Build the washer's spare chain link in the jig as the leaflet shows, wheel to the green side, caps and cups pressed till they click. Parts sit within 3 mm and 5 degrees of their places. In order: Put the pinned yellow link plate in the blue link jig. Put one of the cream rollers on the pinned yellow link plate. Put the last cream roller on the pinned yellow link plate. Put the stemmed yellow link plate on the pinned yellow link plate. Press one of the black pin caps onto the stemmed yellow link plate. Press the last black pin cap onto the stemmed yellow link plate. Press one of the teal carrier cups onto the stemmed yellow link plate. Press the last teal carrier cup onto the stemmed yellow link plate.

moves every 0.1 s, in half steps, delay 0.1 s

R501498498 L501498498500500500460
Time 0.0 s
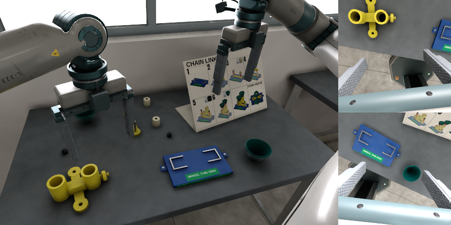C537 R552583392500600500581500559128e623552418 L466597343500600500581500559128e410544280

R505490504e507490499 L500486504500500500460e500502504
R509478515e519472497 L500466515502502501460e506482511
R521484540e548462491 L501464547504506502460
R536508571e578462482 L503480587505508504467
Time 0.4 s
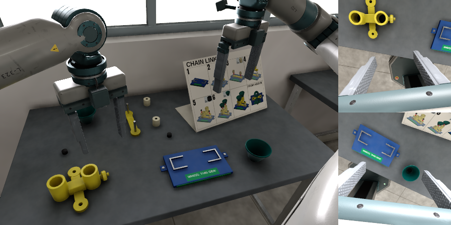C537 R552581394500600500581500559128e624551418 L465595344500600500581500559069e410543281

R549536601e606462473 L505510622505510504500
R559558623e613470467 L504536648506510505500
R565566634e597492469 L504550659508512506500
R567570635e578512473 L502556663508512506500
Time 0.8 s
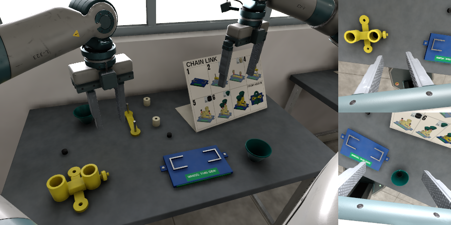C537 R560587410500600499581500559128e638544414 L466596364498600502584500554051e416542293

R560578621 L502558663510512507500
R547590595 L502560663511512505500
R531592562 L500560662511512505500
R518582534 L499558664511512505500
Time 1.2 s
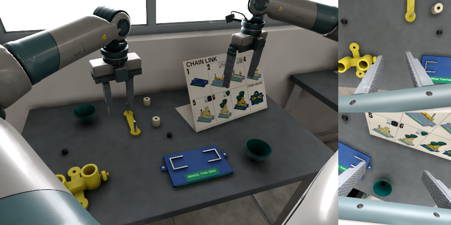C537 R569600429500600499581501559128e650547410 L467606391496600506588500548051e427547310

R507558514 L501564660511512505500
L501572656513512506500
R501512498 L501588632513512506500
L499606600510512507500
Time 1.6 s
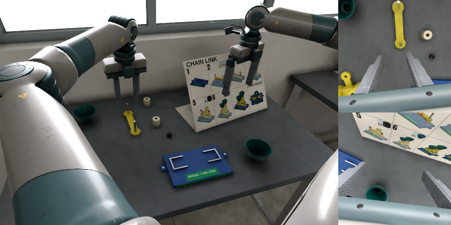C537 R571610432500600499581500559128e652552409 L468617417496599510591500542051e443552326

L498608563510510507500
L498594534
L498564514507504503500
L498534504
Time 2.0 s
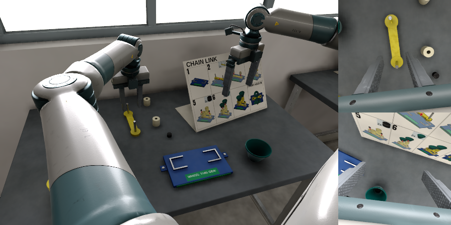C537 R571610432500600500581500559128e652552409 L468633428494599514593501537051e455561334

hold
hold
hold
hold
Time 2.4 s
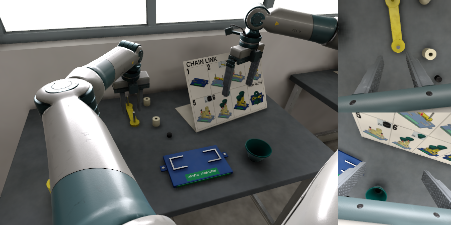C537 R571610432500600500581500559128e652552409 L468636429493598516593500537051e456563334

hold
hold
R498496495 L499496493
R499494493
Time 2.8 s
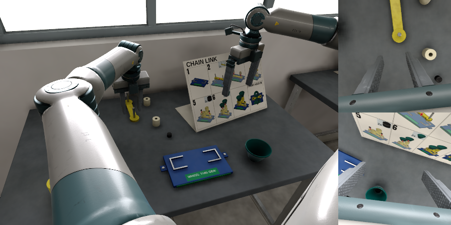C537 R571610432500600500581500559128e652552409 L468636429493598516593500537051e456563334

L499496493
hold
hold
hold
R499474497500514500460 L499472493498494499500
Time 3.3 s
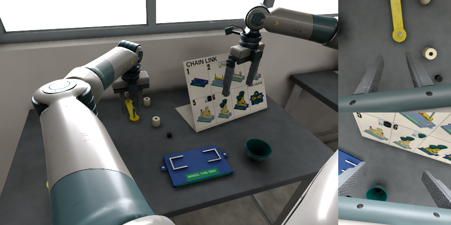C537 R571609432500600500581500559128e652552409 L468636428493598516593500537051e455563333

R497448497498530499460 L499442487498488499500
R490408498496552498460 L498408466497480497500
R477382497495570498462 L495392438495472496500
R450372500493582497500e430442524 L489402397494468495500
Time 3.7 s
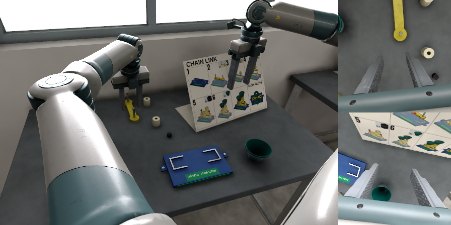C537 R571603432500600499588500547067e651550410 L468629427493599515591500542051e453559333

R420382502490590498500e407424527 L485426362492464494500
R387416509490594498500e387432528 L483448337490464493500
R359454512492596499500e371450528 L483460328491462491500
R344486516493596501500 L484464324491462491500
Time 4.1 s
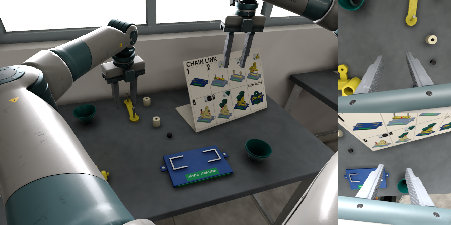C537 R560584433499600494600501501050e639539414 L465616408493599511581500558051e438552321

R337504517494596504500 L487468323491462491500
R336510519493598506500 L487468323491462491500
R334512518495598506500 L489468324491462491500
R334512518495598506500 L487474332491464491500
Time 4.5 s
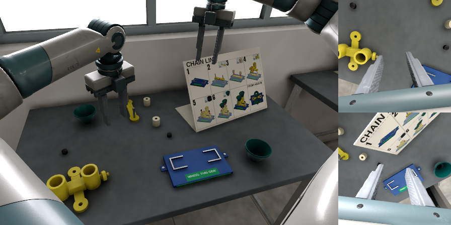C537 R534583436495599490586499449050e617536418 L462610381495600506567499574051e422550303

R332514519497598507500 L488482346491466491500
R333514522498598510500 L491502382492474492500
R332514524500596511500 L495518419494480493500
R334514524501596512500 L500522456495488496500
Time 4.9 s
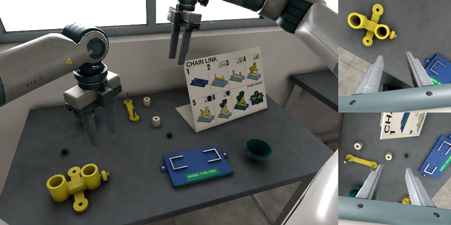C537 R507585440487599492546499411050e595535417 L460607356498600502552499585051e412550286

R337518526501596512500
R351538525501596512500
R368564522504596511500
R397600520504596511500
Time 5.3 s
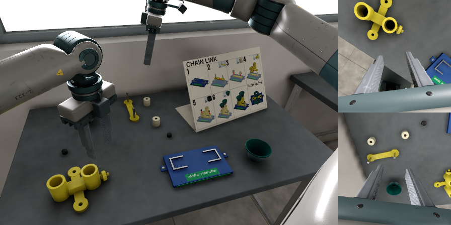C537 R481588445480598500494499400050e573535413 L459610351500600500547500588051e410552282

R425628517507596510500
R454648515509598510500
R473656512509596509500
R487652510509590509500
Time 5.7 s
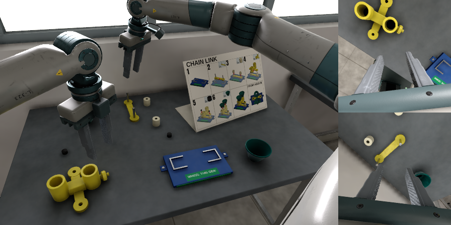C537 R466606448480597514443500418050e560544408 L459610351500600500547500588051e410552282

R495636506508580506500
R501608503506564505500
R504578502505548504500
R506546501503528503500
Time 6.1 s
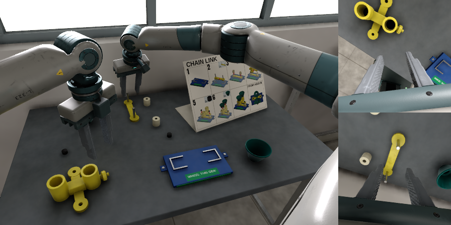C537 R464629449487596526412500453050e554555406 L459610351500600500547500588051e410552282

R504522500502514501500
hold
hold
hold
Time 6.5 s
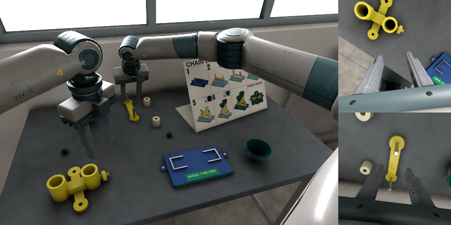C537 R464636450489595529407500465050e552558404 L459610351500600500547500588051e410552282

hold
hold
R505498498
R507498499 L504498500
L506498501
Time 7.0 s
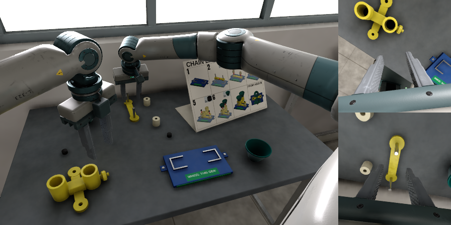C537 R464636450489595529407500464050e552558404 L459610351500600500547500588051e410552282

hold
hold
hold
hold
R501516503
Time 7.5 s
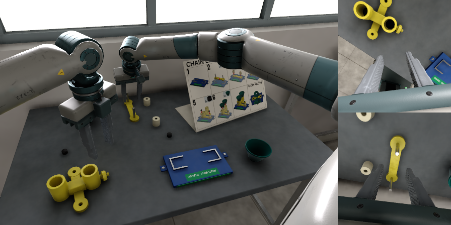C537 R465636450489595529407500464050e553558405 L460610351500600500547500588051e411552282

R499536508
R498558510499502502500
R496570514
R495576511
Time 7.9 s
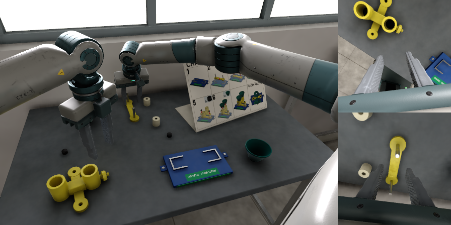C537 R464642451489595529406500465050e551561403 L460610351500600500547500588051e411552282

R495576511
R498566510502500501500
R499554508
R502532505
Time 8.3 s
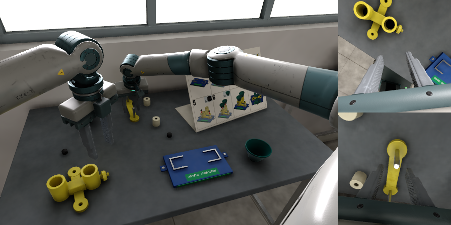C537 R463654453489595528406500465050e547569399 L460610351500600500547500588051e411552282

R502516501
hold
hold
hold
R505498498500500500460
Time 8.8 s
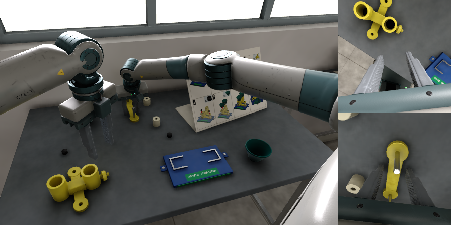C537 R463657454489595529406500465050e545572398 L460610351500600500547500588051e411552282

R505498498500500500460
R505498498500500500460
R503496497500500500472
R503492497
R503470497500496500500
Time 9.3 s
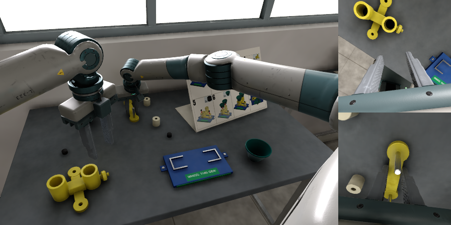C537 R463658454489595529406500465028e545572398 L460610351500600500547500588051e411552282

R506444496500492500500
R518424484500480500500
R534416467500470500500
R555426450500460500500 L503498499
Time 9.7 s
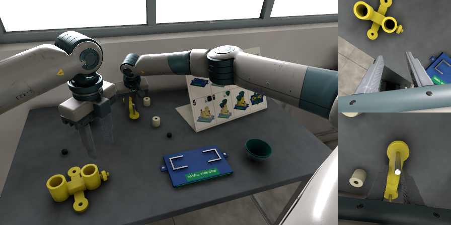C537 R463651454488595529408500461028e548568401 L460610351500600500547500588051e411552282

R575446430500454500500
R589466417498450499500
R603480401498444499500
R617486390498438499500
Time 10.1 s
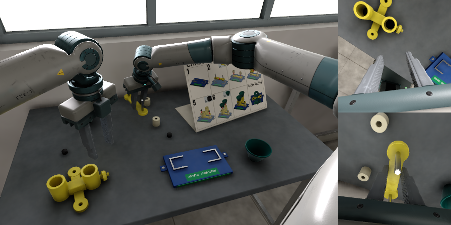C537 R473642444481595526420501441028e568560412 L460610351500600500547500588051e411552282

R625490381498434499500
R630490376496432498500e642488526
R630490376496432498500e637486517
R630490376496432498500e629484509
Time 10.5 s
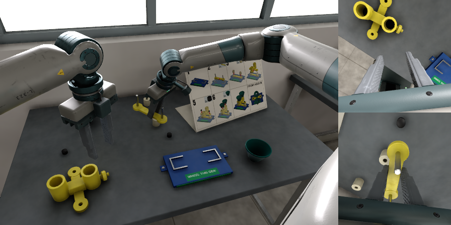C537 R491640426474595518445501416028e593558418 L460610351500600500547500588051e411552282

R630492374498430499500e622492502
R630492374498430499500e620492496
R630494374498430499500e618496491
R631498377499432497500e609500487
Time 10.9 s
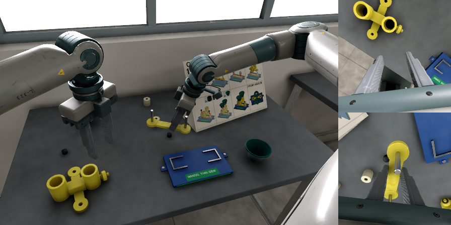C537 R512639407469595507481501402028e614556419 L460610351500600500547500588051e411552282

R618518388499436497500e592510486
R596544407498442499500e567520486
R563560436498456499500
R533564464498472499500
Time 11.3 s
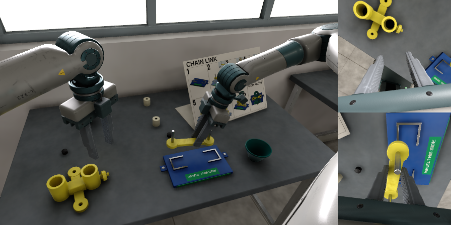C537 R531641388469595496517501401028e630557417 L460610351500600500547500588051e411552282

R514546484
R503526493
R502508496
hold
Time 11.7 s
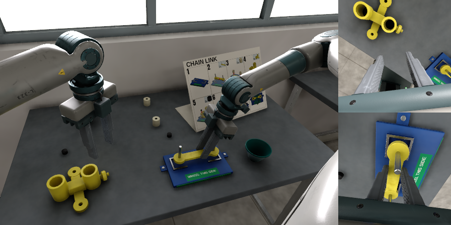C537 R535650384470595491529500404028e632561416 L460610351500600500547500588051e411552282

hold
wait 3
R499498497
R497498497
hold
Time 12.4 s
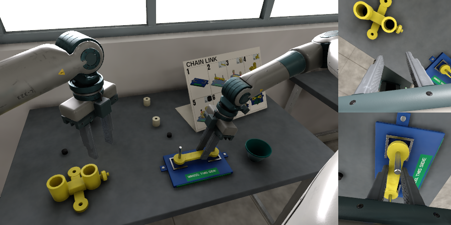C537 R535650384470595492529500404028e632561416 L460610351500600500547500588051e411552282

hold
hold
R499504497
R499508497
R498514499
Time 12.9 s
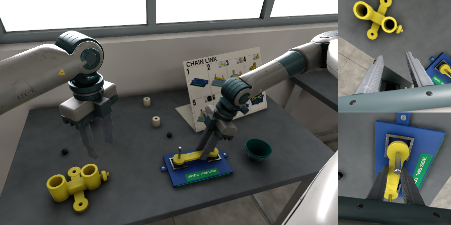C537 R535650384470595492529500404028e631561416 L460610351500600500547500588051e411552282

R498514499
R501516498
R501516498
hold
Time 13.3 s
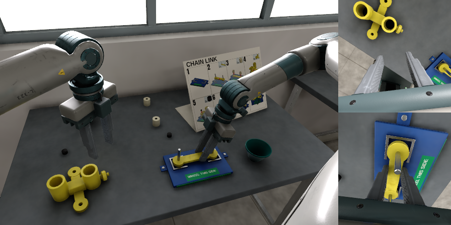C537 R534653384470595491529500404028e631563416 L460610351500600500547500588051e411552282

hold
R501508498
hold
hold
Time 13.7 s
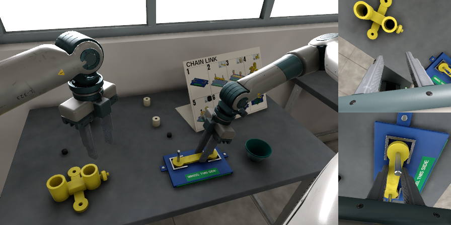C537 R534654384471595492529501404028e630563416 L460610351500600500547500588051e411552282

hold
R501494498
R501482498
R501472498
R501466498
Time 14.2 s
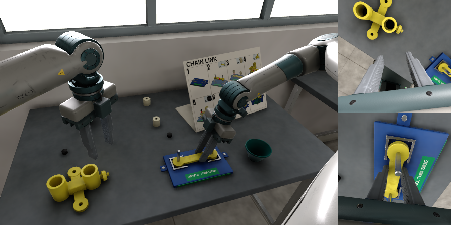C537 R534653384470595491529500404028e631563416 L460610351500600500547500588051e411552283

R502474496
hold
hold
hold
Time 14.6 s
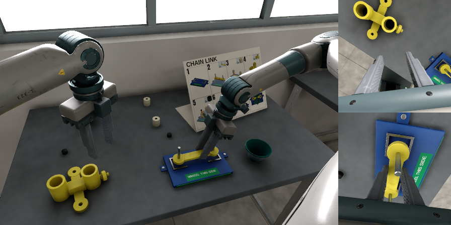C537 R534649384470595492529500404028e632561416 L460610351500600500547500588051e411552282

R500506500498500499500
R498514499
R499520497
R501518498500502500500e491508500
R501518498e491506500
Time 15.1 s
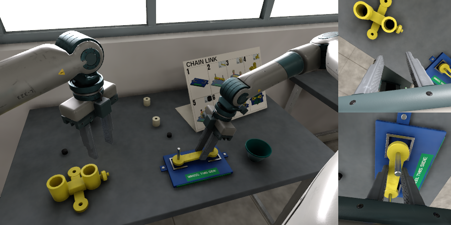C537 R534651384471595491529499404028e631562416 L460610351500600500547500588051e411552282

R501516498
R501514498
hold
hold
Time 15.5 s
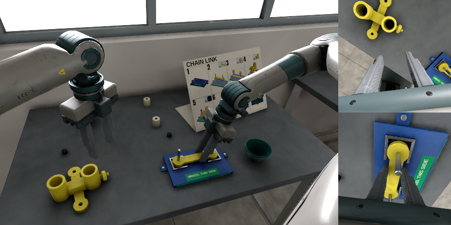C537 R534653384469595491528500404028e632563416 L460610351500600500547500588051e411552283

hold
hold
hold
R503502499502500495500
R503500497
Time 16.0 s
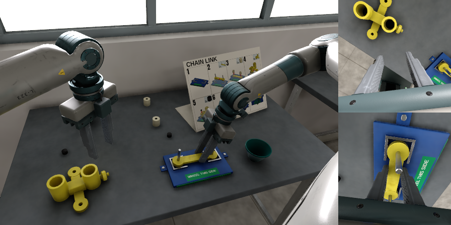C537 R534654384469595491528500404028e631563416 L460610351500600500547500588051e411552282

R503500497501498492500
R503502497
R503504497
R503508497
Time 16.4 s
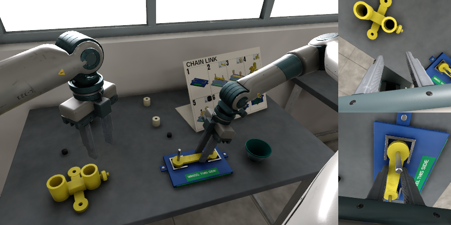C537 R534654384471595491528500404028e630563416 L460610351500600500547500588051e411552282

R503510497
R503510497
hold
hold
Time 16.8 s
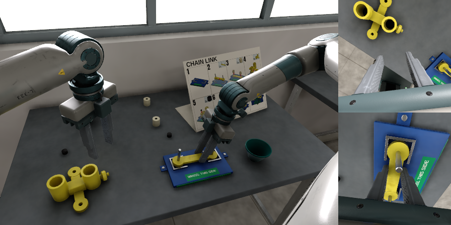C537 R534654384471595491529500404028e630563416 L460610351500600500547500588051e411552282

R506506496
R508504497
hold
R511504496
R509506495
R506506496502500495500
R506508496
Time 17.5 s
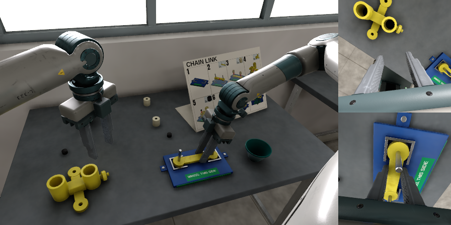C537 R535654384472596491529500404028e630563416 L460610351500600500547500588051e411552282

R506508496502502496500
R504508495500500496500
R503508497501500494500
R503510497
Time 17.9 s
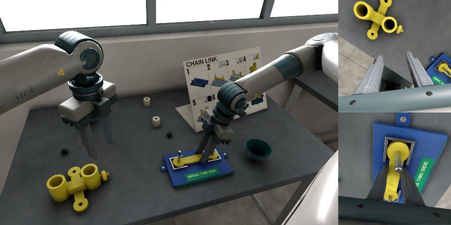C537 R535655384474596492529500404028e628563417 L460610351500600500547500588051e411552282

R503510497503500493500
hold
hold
hold
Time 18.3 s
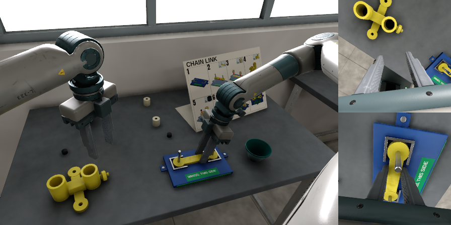C537 R535655384475597492529500404028e627563417 L460610351500600500547500588051e411552283

R503508499500500496526
R503500499
R498478504
R495450506501496498500
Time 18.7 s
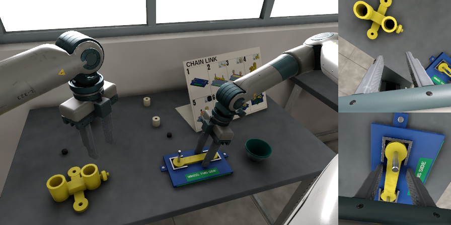C537 R535655383477597492529499404053e626563417 L460610351500600500547500588051e411552283

R490416513503482493500e477438507
R483398529507468485500
R460408561510452478500
R437432592514444473500
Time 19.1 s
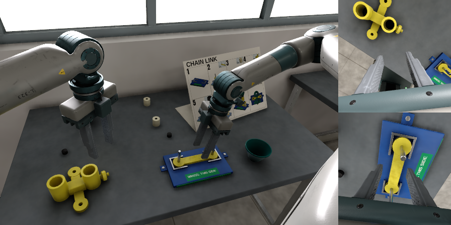C537 R534645386480598492536500407054e624556418 L460610351500600500547500588051e411552283

R419460617516440474500
R411476631518438475500e365468499
R409486635521438477500e364474492
R408488637522438479500
